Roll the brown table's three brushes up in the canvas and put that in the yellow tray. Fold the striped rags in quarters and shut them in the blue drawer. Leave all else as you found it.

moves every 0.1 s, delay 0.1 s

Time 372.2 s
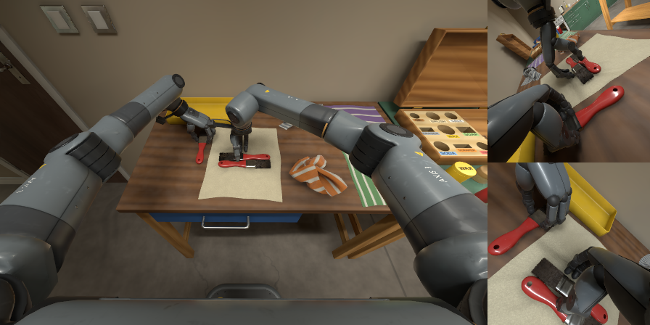C552 R496635368500593463499537593047t517516623i526579625m506580625r485578621e568568311 L458637389500600500400500502030t517477624i526431625m506431625r486432621e424571308 E500552

R501484503502500500500i500502500m500499500 L499483500e491491500
R502479501503500500500i500496500m500498499 L500480500
R505479499504500500500i500495500 L500482499500498500500
R507481497506500500500 L501485499500497500500
R512482496508501500500 L500489499500495500500
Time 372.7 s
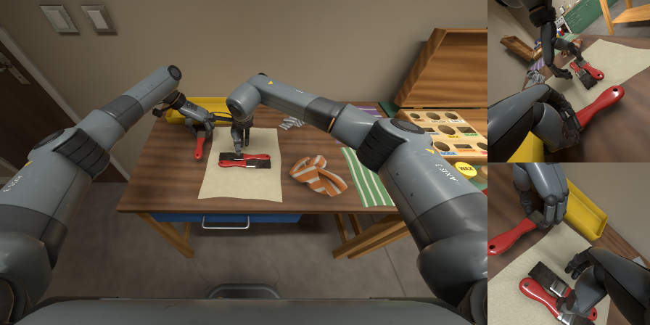C552 R498626368501595469499531595047t517516623i526579625m506578624r485578621e573564311 L458629389500600500400500500030t517478624i525431625m506431625r486432621e419568307 E500552

R518483493509501500500 L501491499500494499500
R525484490508500500500 L500492498500493500500
R530485488508500500500 L501492497500493500500
R535485487508500501500 L502493496500493500500
R539486485508500501500 L502494495500493500500
